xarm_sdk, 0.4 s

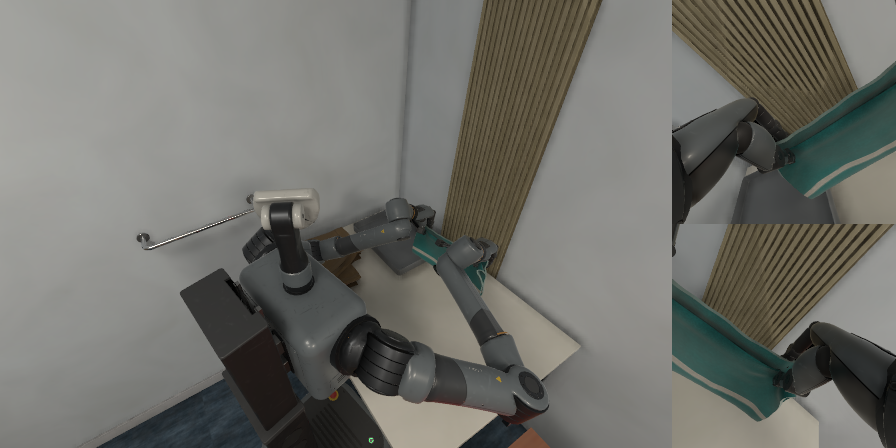R 637 -139 232, 25 -1 -97, 97 -2 25, 3, tips 17 33 124, 24 52 125, 6 53 125, -13 48 121. L 648 75 235, 26 -1 -97, -97 4 -26, 2, tips 16 -32 124, 24 -50 125, 6 -52 125, -13 -47 121. Base. Camera -149 -412 1034, 47 61 -64, 75 -66 -8
right.set_servo_cartesian([636.8, -139.3, 232.1, 165.5, 0.2, 88.5])
right.set_gripper_position(23)
right.move_thumb(16.8, 33.3, 124.1)
right.move_index(23.9, 52.2, 125.5)
right.move_middle(5.6, 52.7, 125.1)
right.move_ring(-12.7, 48.1, 121.1)
left.set_servo_cartesian([648.0, 75.2, 234.9, -165.1, -0.2, -92.2])
left.set_gripper_position(22)
left.move_thumb(16.1, -31.9, 124.4)
left.move_index(23.7, -50.0, 124.8)
left.move_middle(5.6, -51.7, 125.4)
left.move_ring(-12.6, -47.5, 120.9)
base.move(0.0, 0.0, 0.0)

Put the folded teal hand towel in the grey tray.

right.set_servo_cartesian([636.7, -139.1, 232.5, 165.6, 0.2, 89.0])
right.set_gripper_position(0)
right.move_thumb(22.6, 72.8, 104.5)
right.move_index(21.9, 28.0, 113.4)
right.move_middle(5.6, 40.3, 118.4)
right.move_ring(-12.2, 48.3, 121.3)
left.set_servo_cartesian([647.6, 75.0, 235.6, -165.0, -0.2, -92.3])
left.set_gripper_position(0)
left.move_thumb(22.0, -73.7, 104.3)
left.move_index(21.7, -26.9, 112.7)
left.move_middle(5.6, -37.6, 117.7)
left.move_ring(-12.1, -47.5, 120.4)
base.move(61.6, 5.7, 11.1)
